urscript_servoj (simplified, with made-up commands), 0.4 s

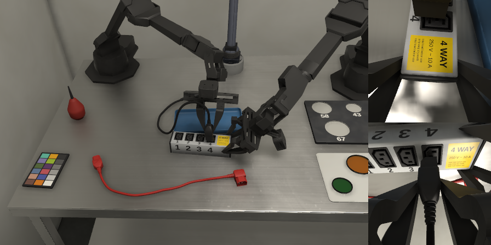R joints 57 42 56 -28 66 63, 456 -13 90, 51 0 -86, -3 100 -2, 21. L joints 38 37 83 48 41 98, 452 38 28, 4 -65 -76, -100 -5 0, 50. Camera 1181 110 762, -73 -19 -66, -20 98 -6
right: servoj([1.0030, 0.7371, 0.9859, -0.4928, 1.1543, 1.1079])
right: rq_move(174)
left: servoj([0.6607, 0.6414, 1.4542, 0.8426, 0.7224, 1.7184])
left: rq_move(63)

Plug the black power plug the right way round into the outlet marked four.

right: servoj([1.0083, 0.7370, 0.9887, -0.4929, 1.1430, 1.1084])
right: rq_move(190)
left: rq_move(79)
